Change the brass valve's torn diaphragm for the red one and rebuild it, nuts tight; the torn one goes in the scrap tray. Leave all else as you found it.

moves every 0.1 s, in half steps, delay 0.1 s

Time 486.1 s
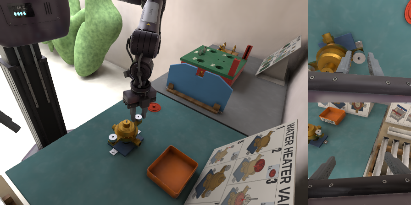C537 R419592313577560481480495402110e339482308 L496620377500600500590500543035e500524446

L499498503500610500500
L499498503500610500500
L499498503500608500500
L499498503500608500500e495474487
L499498503500610500500
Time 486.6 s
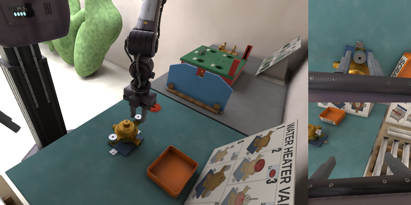C537 R419592313577560481480495402110e339482308 L496620377500600500583500444035e499518443

L499498503500610500500
L499498503500610500500e494472483
L499500503498608501500
L501498502498608501500
L500500504500608500500
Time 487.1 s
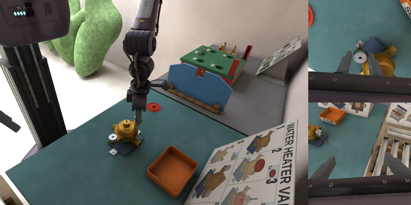C537 R419592313578560481480495402110e339482308 L496620377500600500492500400035e498510440

L499498503500610500500e495492491
L499498503500610500500e500502500
L499498503498608501500e501504502
L499498503500608500500e499498498
L499500503499610498500e499506494
